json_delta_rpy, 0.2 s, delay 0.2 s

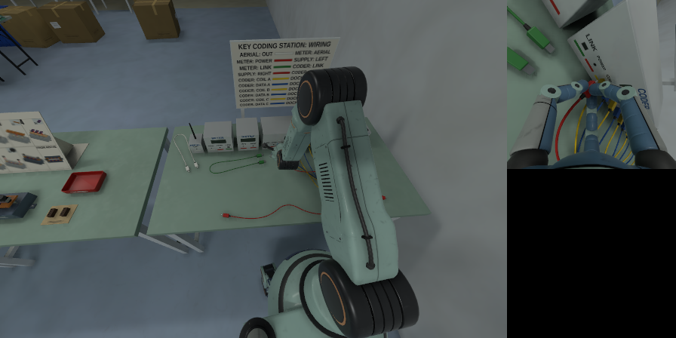R 594 -47 71, 76 -13 -63, 20 -88 43, 7, tips 0 -14 146, 4 2 141, -14 8 146. Base. Head -11 56. Camera 39 196 767, 54 -11 -83, -19 -98 0

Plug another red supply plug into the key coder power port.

{"arm": {"position": {"x": 1.9, "y": 1.1, "z": -1.4}, "grip": 0.00, "thumb": {"thumb_x": 0.0, "thumb_y": -2.3, "thumb_z": 1.7}, "index": {"index_x": 3.3, "index_y": 1.2, "index_z": 0.7}, "middle": {"middle_x": -2.1, "middle_y": 3.6, "middle_z": 2.8}}}
